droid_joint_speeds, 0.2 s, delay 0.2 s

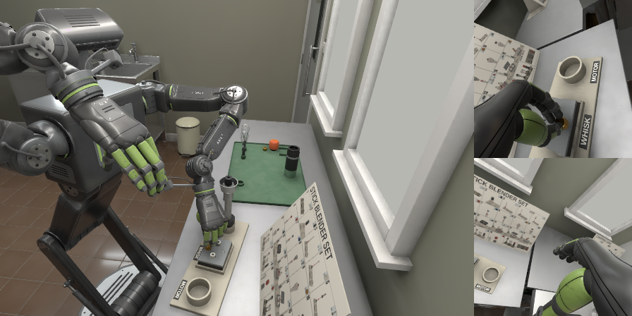R joints 2 137 28 117 119 -62 44, 392 -245 443, 0 0 -100, 100 0 0, 96, tips 15 -12 123, 21 106 124, 4 106 125, -13 107 122, -28 104 102. L joints 93 22 -116 114 44 -48 73, 414 -28 78, 0 0 -100, -75 67 1, 3, tips 15 -38 124, 24 -55 125, 6 -56 125, -10 -40 66, -21 -39 59. Torso joints 447. Base. Camera 709 -551 721, -32 80 -51, 92 39 3

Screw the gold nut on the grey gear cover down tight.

[0.00, 0.01, 0.01, -0.02, 0.01, -0.01, -0.01, 0.00, 0.000, 0.000, 0.000, 0.000, 0.000, 0.000, 0.000, 0.000, 0.000, 0.000, 0.000, 0.000, 0.000, 0.000, 0.000, -0.25, -0.54, 0.28, -0.21, 0.22, -1.53, 1.58, 0.97, 0.000, 0.000, 0.000, 0.000, 0.000, 0.000, 0.000, 0.000, 0.000, 0.000, 0.000, 0.000, 0.000, 0.000, 0.000, -0.005, 0.000, 0.000, 0.00]
